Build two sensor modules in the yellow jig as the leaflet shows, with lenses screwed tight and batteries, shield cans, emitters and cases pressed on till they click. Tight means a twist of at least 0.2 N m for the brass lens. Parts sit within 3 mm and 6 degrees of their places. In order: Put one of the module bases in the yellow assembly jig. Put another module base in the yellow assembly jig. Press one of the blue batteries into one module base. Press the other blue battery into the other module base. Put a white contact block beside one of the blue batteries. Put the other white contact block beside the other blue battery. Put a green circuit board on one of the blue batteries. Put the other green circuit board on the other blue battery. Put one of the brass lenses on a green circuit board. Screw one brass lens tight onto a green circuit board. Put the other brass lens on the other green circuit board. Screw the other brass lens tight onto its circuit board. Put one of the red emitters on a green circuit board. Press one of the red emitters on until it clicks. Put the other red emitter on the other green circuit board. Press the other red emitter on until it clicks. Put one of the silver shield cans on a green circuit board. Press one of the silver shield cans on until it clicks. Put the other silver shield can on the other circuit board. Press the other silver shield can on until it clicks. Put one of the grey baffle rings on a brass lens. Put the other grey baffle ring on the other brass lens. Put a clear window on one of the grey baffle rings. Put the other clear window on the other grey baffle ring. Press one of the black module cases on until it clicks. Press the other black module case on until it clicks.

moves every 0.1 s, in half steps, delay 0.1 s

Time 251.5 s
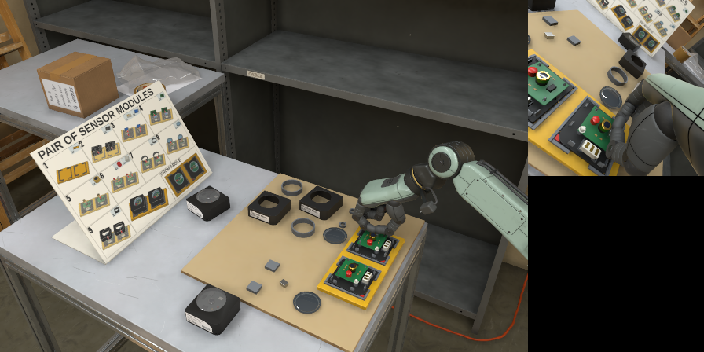C535 R556693470498600501412498547000t522549627i526561629m508553578r487550570e634651389

R501496498i505477483
R501492498t505526482r500501498
R500488500t505524485i505479485r500501499
R500488500i505480485
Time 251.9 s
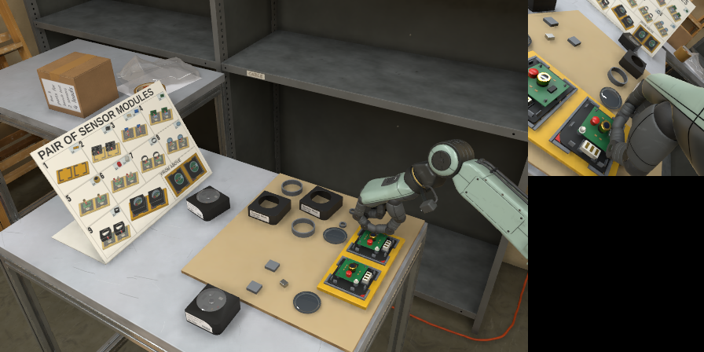C535 R556692469499600501412498547000t522549628i526561629m509554576r487551567e634652389

Rt504521487i504482487m500500501r500500501
Rt504520488i504482488
Rt504521487i504482487m500500502r500499502
hold
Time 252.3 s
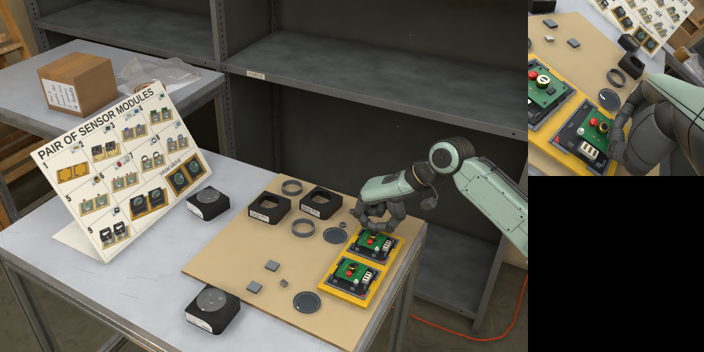C535 R556691469499600501412499547000t522549628i526561630m509554577r487551568e634651390

Rt503517489i503485490m500501497r499501498
Rt503513491i503488492
Rt502510493i502492494r500501497
Rt502507495i502494496m500501497r500501497
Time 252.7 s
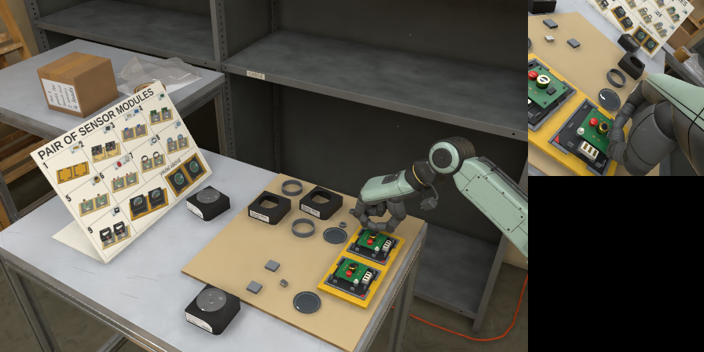C535 R556691469499600501412498547000t522549628i525561630m509555574r486552567e634651390

Rt501504496i501497497m500501497
R500498500t500501498i498500499r500501498
R500492500t500498499i499503500m500499502r500499501
R500488500t500491501i499510502m500497509r500499507
